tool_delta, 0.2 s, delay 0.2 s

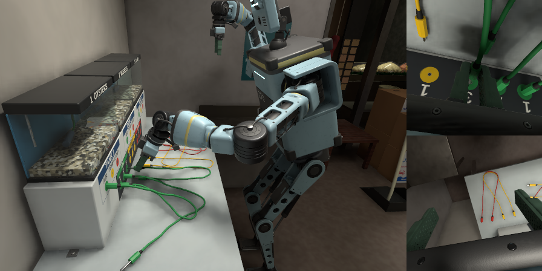R 83 144 1387, 0 100 0, 7 0 -100, 110. L -225 492 767, -51 86 -5, 9 -1 -100, 14. Base. Camera 545, 1 42 91, 100 -3 0

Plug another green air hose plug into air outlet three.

R500500500 L483500510500500500486 B500500500
